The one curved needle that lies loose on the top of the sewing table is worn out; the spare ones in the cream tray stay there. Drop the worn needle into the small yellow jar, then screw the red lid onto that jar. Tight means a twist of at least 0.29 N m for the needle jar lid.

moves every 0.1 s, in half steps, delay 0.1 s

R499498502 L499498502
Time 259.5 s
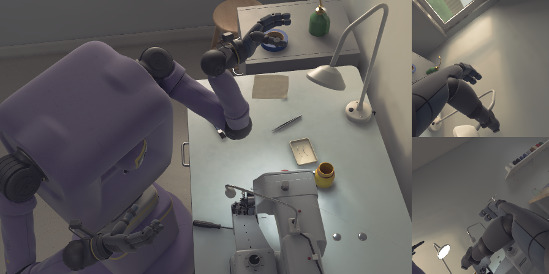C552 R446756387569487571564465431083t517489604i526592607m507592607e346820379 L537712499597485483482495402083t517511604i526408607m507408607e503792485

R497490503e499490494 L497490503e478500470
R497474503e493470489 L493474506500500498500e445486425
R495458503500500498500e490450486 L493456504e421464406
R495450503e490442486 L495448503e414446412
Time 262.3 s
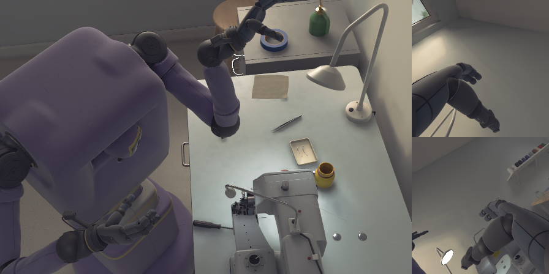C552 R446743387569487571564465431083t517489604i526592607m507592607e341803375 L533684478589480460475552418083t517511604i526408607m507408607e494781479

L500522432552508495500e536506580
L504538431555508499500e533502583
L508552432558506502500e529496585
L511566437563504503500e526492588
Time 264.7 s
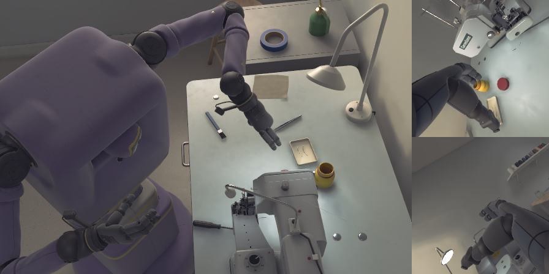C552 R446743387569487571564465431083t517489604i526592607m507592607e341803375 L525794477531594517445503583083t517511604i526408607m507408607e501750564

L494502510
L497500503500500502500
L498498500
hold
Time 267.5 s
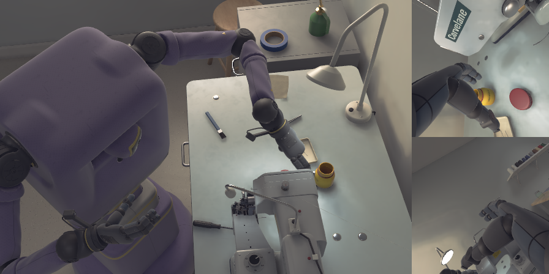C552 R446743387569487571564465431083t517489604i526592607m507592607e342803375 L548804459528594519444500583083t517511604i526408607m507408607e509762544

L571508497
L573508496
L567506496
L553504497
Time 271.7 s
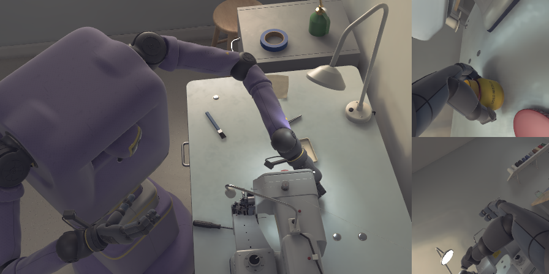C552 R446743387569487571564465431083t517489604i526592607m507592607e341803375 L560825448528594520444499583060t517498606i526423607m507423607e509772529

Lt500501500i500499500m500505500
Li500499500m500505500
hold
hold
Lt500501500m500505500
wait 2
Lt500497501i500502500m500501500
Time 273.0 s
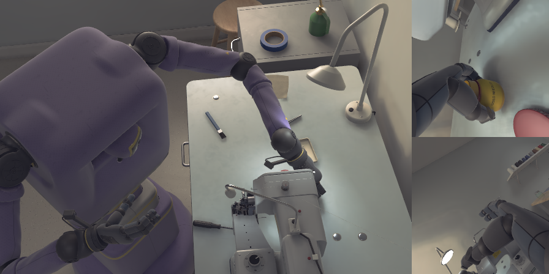C552 R446743387569487571564465431083t517489604i526592607m507592607e341803375 L560825448528594520444499583054t516496606i526427606m507427606e509772529

hold
Lm500507499
hold
R499506506499498502500 L496488507
R500522516498496507500 L490472519
R503540528495496512500 L476462527
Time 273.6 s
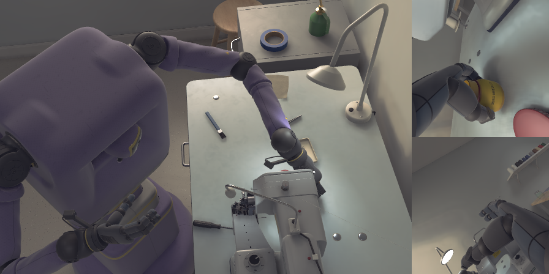C552 R446744387569488571564466432083t517489604i526592607m507592607e341803374 L560825449528594520444499583054t516496606i526427606m507427606e509772529

R505556538492494516500 L453460528
R509568545491490521500 L431470519e496484536
R510578549492490525500 L411486505
R510582551492490525500 L402496495500500500500
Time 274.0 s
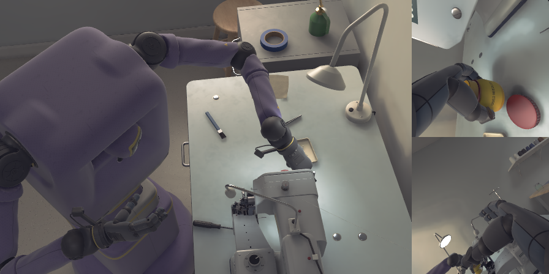C552 R447756395566500575572470437083t517489604i526592607m507592607e338803376 L551818454528594519444500583054t516496606i526427606m507427606e509768538

R509580551490488525500 L400500494
R509580551490488525500 L400500494t504483500
R511582553490490525500 L397500492
R513582552490490525500 L400500494
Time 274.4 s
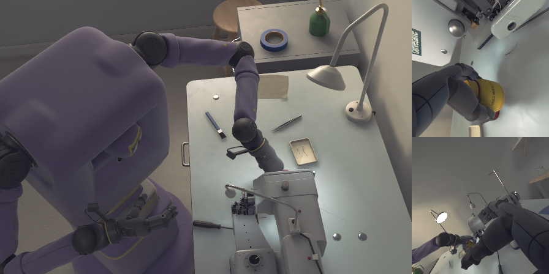C552 R450775406558516580581481445083t517489604i526592607m507592607e338805378 L529818453529594519444500583054t516496606i526427606m507427606e507771539

R513580552490488525500 L403502493
R517578551489490523500 L406506494e493528473
R525574550492492518500 L410508495e492530469
R535568549493494514500 L412510495e489534466
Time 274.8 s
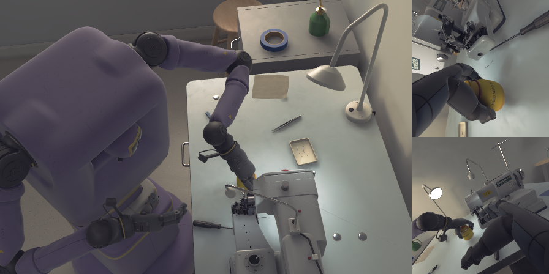C552 R453794417547532582588493452083t517489604i526592607m507592607e343808383 L508819451528594519444500583054t517497606i526427606m507427606e506777535

R544562545495496512500 L416510494
R549554541498498507500 L424510494
R555550538 L437510497
R556544536 L454510497
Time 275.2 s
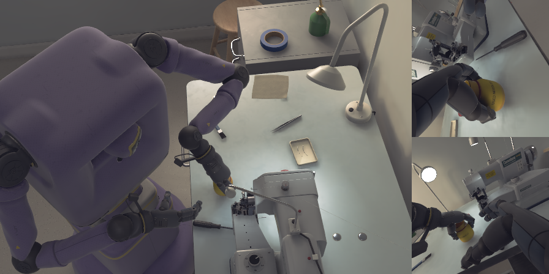C552 R463809427541539583590500456083t517489604i526592607m507592607e352813390 L490822450528594520444499583054t517497606i526427606m507427606e502785527

R552540535 L471512499
R542532529 L484510500498502500500
R532524521
R519514512 L498498500500500500500
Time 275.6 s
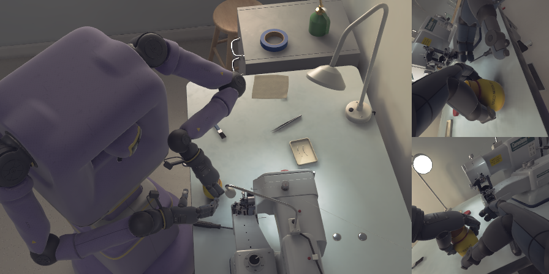C552 R474818434541539583590500456083t517489604i526592607m507592607e363815396 L483825450528594519445500583054t517497606i526427606m507427606e500789524

R507504504
Lt501482499
L498498500
hold
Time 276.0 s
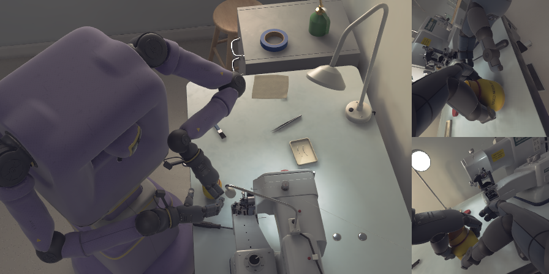C552 R477820436541539582589500455083t517489604i526592607m507592607e365815397 L483825450528594519445500583054t517497606i526427606m507427606e500789524

hold
hold
R496496501
hold
R496496501
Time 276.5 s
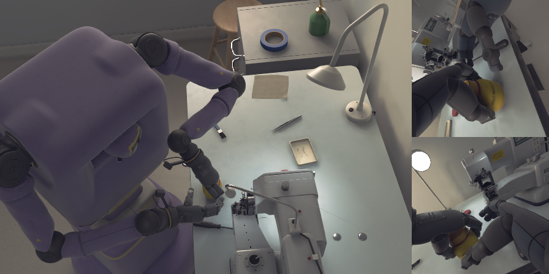C552 R477820436541539582589500455083t517489604i526592607m507592607e365815398 L483825450528594519445500583054t516496606i526427606m507427606e500789524

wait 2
Lt502487500i500510499m500505500
Lt501496500i500503500m500502500
Lt500501500i500499500m500499500
Lt500503500i500497500m500497500
Lt500504500i500495500m500495500
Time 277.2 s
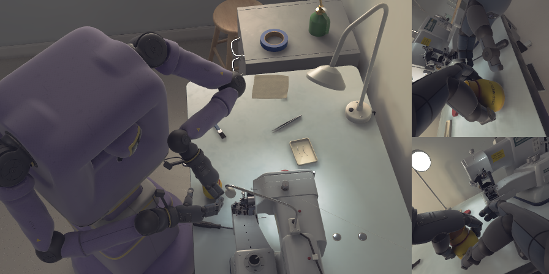C552 R477820436541539582589500455083t517489604i526592607m507592607e365815398 L483825450528594519445500583057t516498605i526426607m507426607e500789524

Lt501511499i500483500m500485500
Li500485500
Lt500506499i500491499
hold
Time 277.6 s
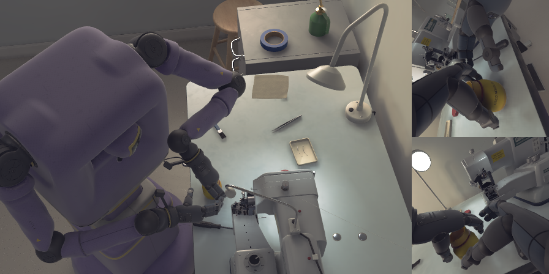C552 R477820436541539582589500455083t517489604i526592607m507592607e365815398 L483825450528594519445500583082t517509605i526411607m507411607e500789524

hold
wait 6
L498476500
L498452499
L496430499
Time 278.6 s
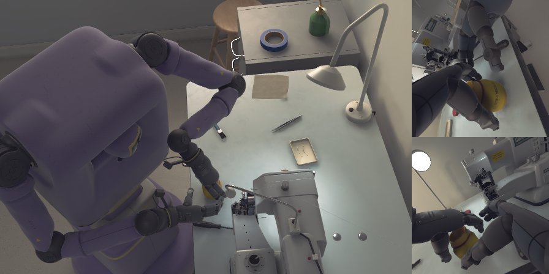C552 R477820436541539582589500455083t517489604i526592607m507592607e365815398 L483823450528594519445500583083t517509604i526410606m507410606e500789524

L500420500e520474474
L515426509497508503500
R499498502 L533442519494514510500
R506502515 L551470531491522515500
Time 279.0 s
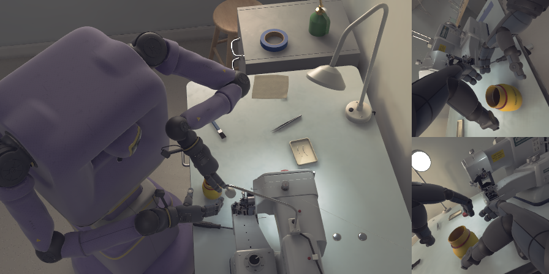C552 R477820436541539582589500455083t517489604i526592607m507592607e365815398 L484808450528595517447500585083t517509604i526410606m507410606e504783522

R511510528 L562494536488528517500
R515514537 L568504541488530519500
R516516539e521506534 L570506541488530519500
R514514534e520506532 L569506539486528520500
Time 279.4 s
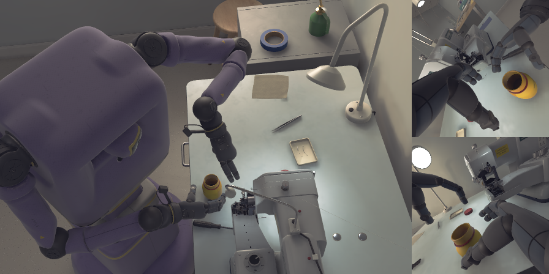C552 R479822441541539582590500455083t517489604i526592607m507592607e367816402 L497805457518598506464501593083t517509604i526410606m507410606e505769548

R513512528e516504525 L567504537486528520500
R510508524e515500521 L560510533488526517500
R507506521e512500516 L547516525489520513500
R503502512e508500508 L524526515494510508500
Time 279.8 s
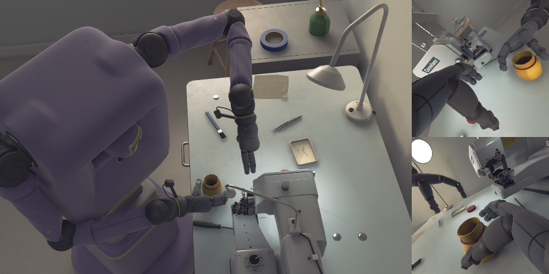C552 R483826448541539582590500455083t517489604i526592607m507592607e371817408 L512807465505600494484506599083t517509604i526410606m507410606e500755563

Re505500503 L505530505
L496520499
hold
R496498501
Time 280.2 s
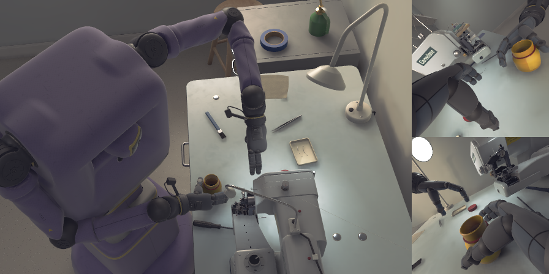C552 R483826449541539582590500455083t517489604i526592607m507592607e371817409 L516813466501600492488508599083t517509604i526410606m507410606e500756564

hold
hold
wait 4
Lt508506498i500490497m500490497
Lt507510496
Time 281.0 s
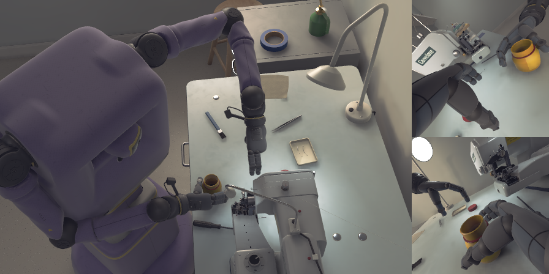C552 R483826449541539582589500455083t517489604i526592607m507592607e371817409 L515813466501600492488508599083t517509604i526410606m507410606e500756564

Lt506510496i500490497m500490497
Lt502509496i500490496m500490496
Lt501508496i500490496m500490496
Lt502506496i500492496m500492496
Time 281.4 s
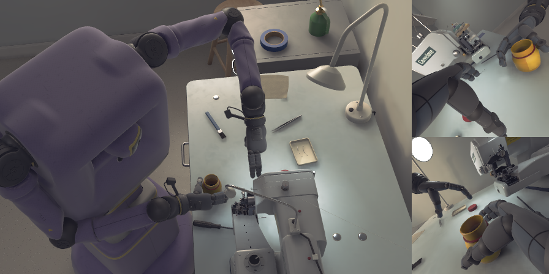C552 R483826449541539582589500455083t517489604i526592607m507592607e371817409 L515813466501600492488508599083t524521600i526396602m507396602e500756564

Lt506504497i500494497m500494497
Li500496498m500496498
Lt503501500i500497499m500497499
Lt504500500i500497499m500497499
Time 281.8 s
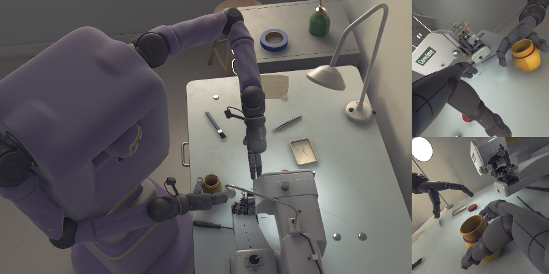C552 R483826449541539582589500455083t517489604i526592607m507592607e371817409 L515813466501600492488508599083t530526597i526388598m507388598e500756564

Lt505501499
Lt507504497i500497499m500497499
Rt500504501i500495500m500495500 Lt508503497i500497499m500497499
Lt508504496i500497499m500497499
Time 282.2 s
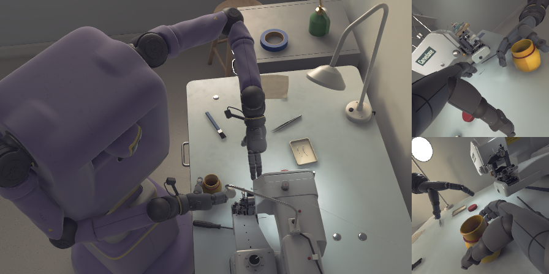C552 R483826449541539582589500455083t517489604i526592607m507592607e371817409 L515813466501600492488508599083t537522599i526385597m507385597e500756564

Ri500495500m500495500 Lt508505495i500497498m500497498
Rt500507501i500495500m500495500 Lt508505494
Ri500495500m500495500 Lt508504495
Rt500505500i500495500m500495500 Lt506502496
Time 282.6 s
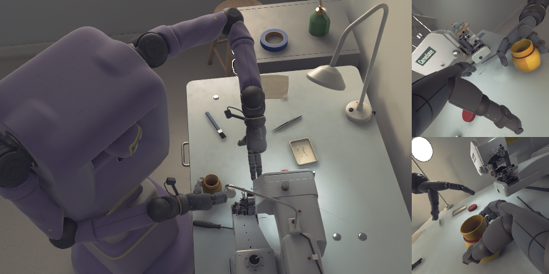C552 R483826449541539582589500455073t517496606i526585607m507585607e371817409 L515813466501600492488508599083t547524594i526381595m507381595e500756564

Rt500504500i500495500m500495500 Lt504502497
Rt500503500i500495500m500495500 Lt505502497
Rt500504500i500495500m500495500
Rt500504500i500495500m500495500 Lt506501496
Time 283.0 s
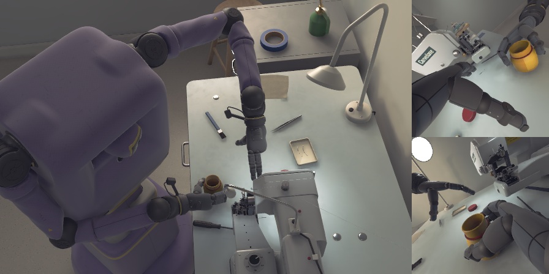C552 R483826449541539582589500455062t517501606i526579607m507579607e371817409 L515813466501600492488508599083t555522593i526381595m507381595e500756564

Rt500504500i500495500m500495500 Lt507503494
Rt500504500i500495500m500495500
Rt500499500i500495500m500501500 Lt504501497
Ri500495500 Lt504500497
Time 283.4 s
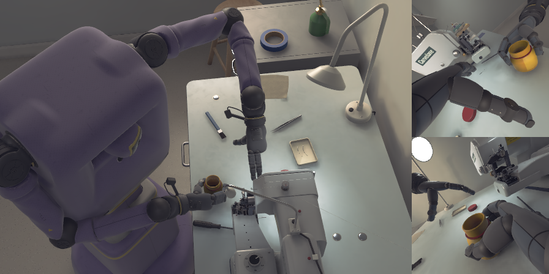C552 R483826449541539582589500455055t517503606i526574607m507574607e371817409 L515813466501600492488508599083t562524587i526381595m507381595e500756564

Lt505500497
Lt505499497
Lt504500497
Ri500495500 Lt504500496
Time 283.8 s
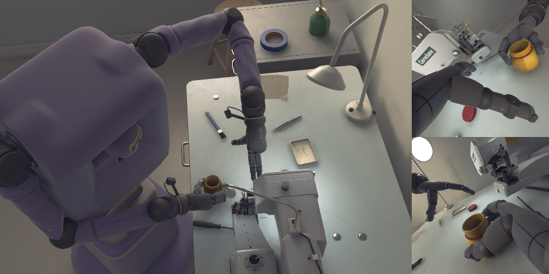C552 R483826449541539582589500455057t517502606i526574607m507574607e371817409 L515813466501600492488508599083t568522585i526381595m507381595e500756564

Rt500506501i500496500m500498500 Lt504500497
Rt500513500i500491499m500495499
Rt500519499i500487498m500493499 Lt503500498
Lt505499496
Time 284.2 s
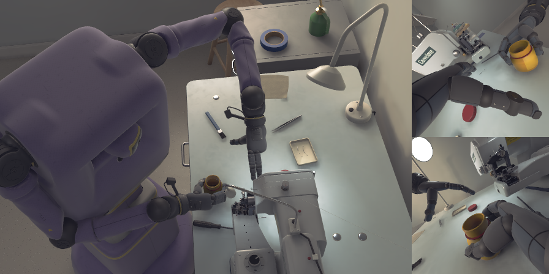C552 R483826449541539582589500455053t517504606i526573607m507573607e371817409 L515813466501600492488508599083t572522582i526381595m507381595e500756564

Rt500518499i500487498m500492499 Lt506499495
Rt499517499 Lt506500495
Lt505499495
Rt499513500i500490499m500494500 Lt505500494
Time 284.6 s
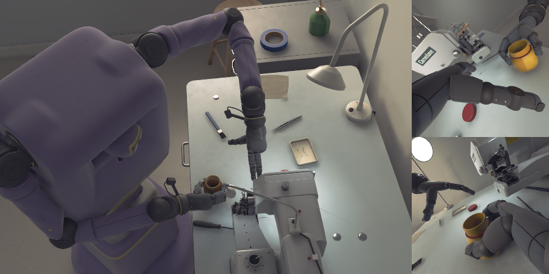C552 R483826449541539582589500455052t518505606i526573607m507573607e371817409 L515813466501600492488508599083t579518578i526381595m507381595e500756564

Rt500504500i500497500m500498500 Lt505501493
Rt500499500i500501500m500501500
Rt500497500i500503500m500503500 Lt504499496
Rt500496500i500505500m500505500 Lt504498496
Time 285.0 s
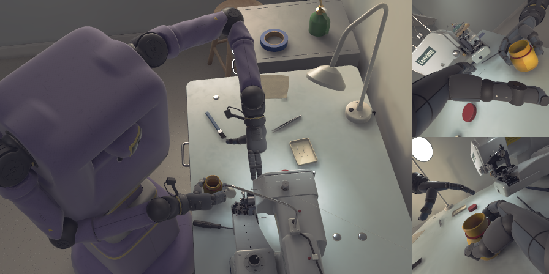C552 R483826449541539582589500455055t518503606i526574607m507574607e371817409 L515813466501600492488508599083t585519570i526381595m507381595e500756564

Rt499487499i500514500m500516500
Rt499489499m500514500
Rt499495499m500509499
hold
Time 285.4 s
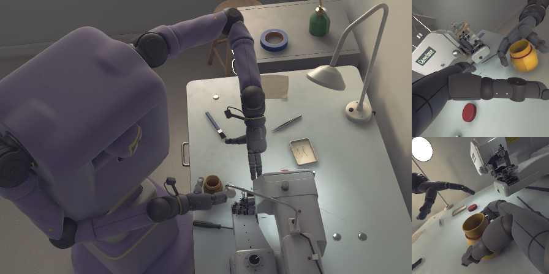C552 R483826449541539582589500455081t517491605i526587607m507587607e371817409 L515813466501600492488508599083t588517567i526381595m507381595e500756564

hold
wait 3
R495502497
R493508496
R490510494
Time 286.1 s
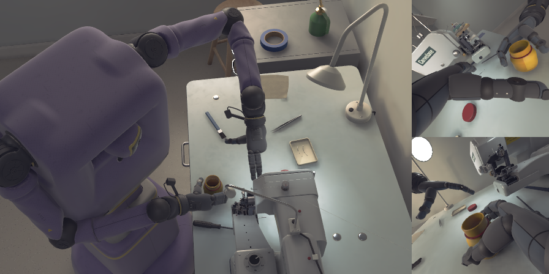C552 R483827449541539582589500455081t517492605i526589606m507589606e371817409 L515813466501600492488508599083t588517567i526381595m507381595e500756564

R491508496
R493504498
hold
hold
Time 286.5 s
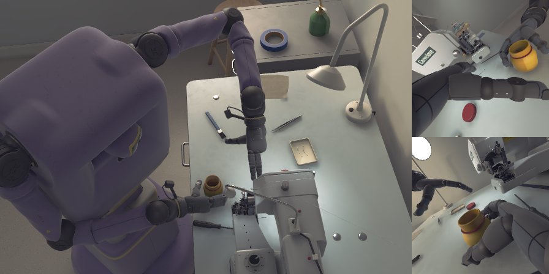C552 R482829448541539582589500455081t517492605i526589606m507589606e370817408 L515813466501600492488508599083t588517567i526381595m507381595e500756564

hold
Rt500507501i500495500m500495500
hold
Rt500506500i500495500m500495500
Rt500504500i500495500m500495500
Rt500504500i500495500m500495500
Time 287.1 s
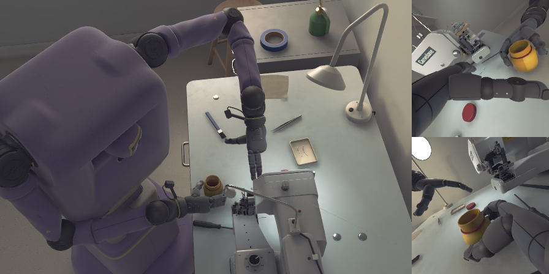C552 R482829448541539582589500455068t517500606i526583606m507583606e370817408 L515813466501600492488508599083t588517567i526381595m507381595e500756564

Rt500505500i500495500m500495500
Rt500505500i500495500m500495500
Rt500505500i500495500m500495500
Rt499500500i500495500m500499500
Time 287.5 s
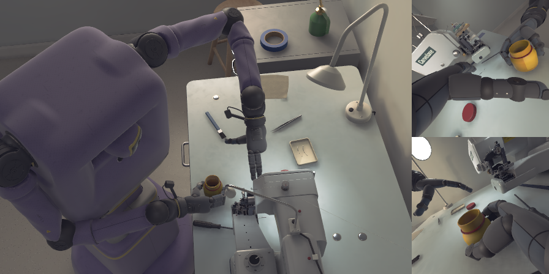C552 R482829448541539582589500455058t517504606i526578606m507578606e370817408 L515813466501600492488508599083t588517567i526381595m507381595e500756564

Ri500495500m500501500
Rt500504500i500497500m500499500
Rt501512500i500493500m500497500
Rt501519499i500488499m500494500
Rt501519499i500487499m500493500
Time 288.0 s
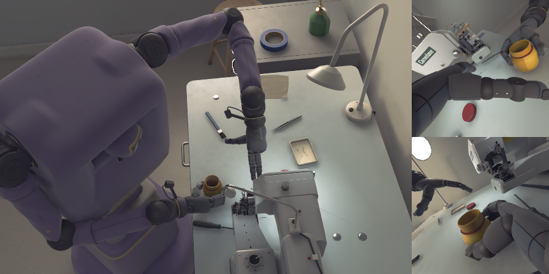C552 R482829448541539582589500455057t517504606i526577607m507577607e370817408 L515813466501600492488508599083t588517567i526381595m507381595e500756564

Ri500486498m500492499
Rt500518498
hold
hold
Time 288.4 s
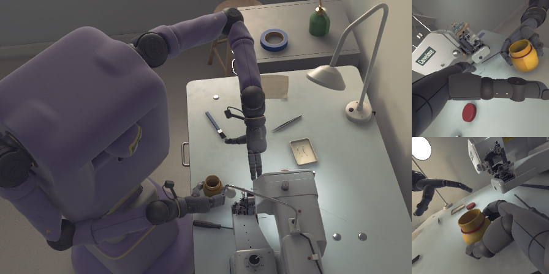C552 R482829448541539582589500455054t517506606i526576606m507576606e370817408 L515813466501600492488508599083t588517567i526381595m507381595e500756564

R483482498
R466468496
R445472493 L496496499
R427482489
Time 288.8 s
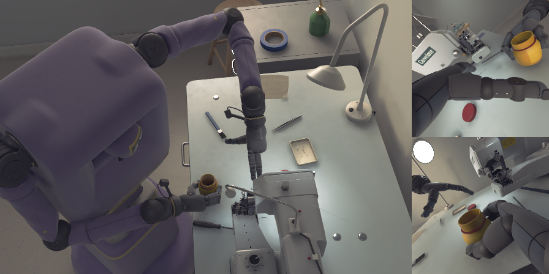C552 R477825448541539582589500455054t517506605i526576606m507576606e366818408 L515813466501600492488508599083t588517567i526381595m507381595e500756564

R418488485
R414494484
R412498485
R414498484
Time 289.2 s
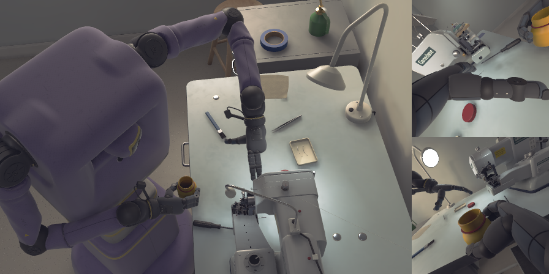C552 R459823445541539582589500455054t517506605i526576606m507576606e350818405 L515813466501600492488508599083t588517567i526381595m507381595e500756564

R416500484500498502500e419480479
R420502485499500504500e424476484
R440510490499502511500e445484495
R463516493498502519500 L498500499
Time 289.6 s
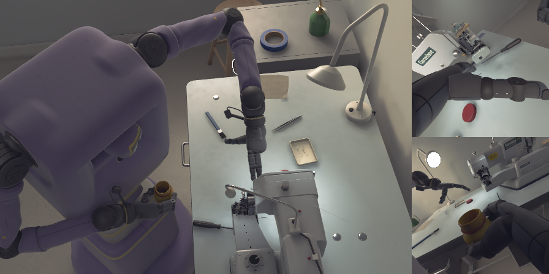C552 R442824441540541582589502455054t517506605i526576606m507576606e332814401 L515813466501600492488508599083t588517567i526381595m507381595e500756564

R485520498497504523500 L497516488500498500500
R496518499497504521500 L496534476500496500500
R500518500497504521500 L493554465500492500500
R500518500497504521500 L493564456500490498500
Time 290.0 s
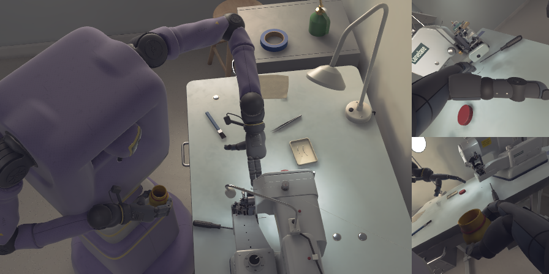C552 R439829441535548580587515453054t517506605i526576606m507576606e329814404 L515818463501600492486508599083t588517567i526381595m507381595e501760561

R500520500497504523500 L495564448500490498500
R500518500497502521500 L500552442500492498500
R500518500497502521500 L504534441
R498518500497504521500 L507516447
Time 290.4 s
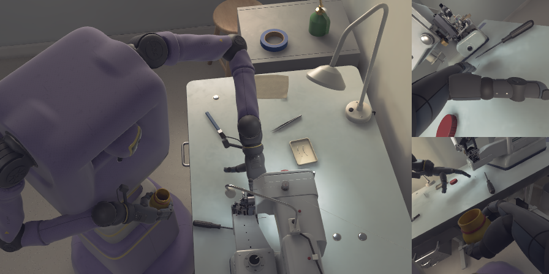C552 R439834441528555579582529450054t517506605i526576606m507576606e333816407 L515832451501600492480508598083t588517567i526381595m507381595e502773551

R499518502497504521500 L509506452
R500518502495504522500 L507508461
R502520500495504522500 L503512477
R506520501497502521500 L498516492
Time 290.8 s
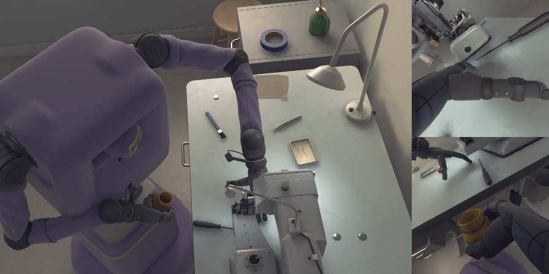C552 R439838441521561576574541447054t517506605i526576606m507576606e337818410 L517835441502600492480508598083t588517567i526381595m507381595e503779541

R519516503499502515500 L498510500
R534514504500500508500
R536512504 Li500502501m500502501
R532508503 Li500503502m500503502
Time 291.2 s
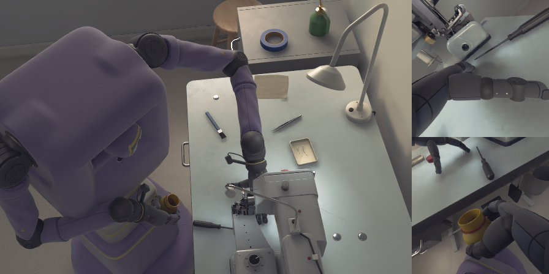C552 R444843441516563576569548446054t517506605i526576606m507576606e346819411 L517836441502600490480510597083t588517567i526380594m507380594e503780540

R517502502 Li500503503m500503503
R504498501 Li500503503m500503503
Li500503503m500503503
Li500503503m500503503
L497504505
L495504514
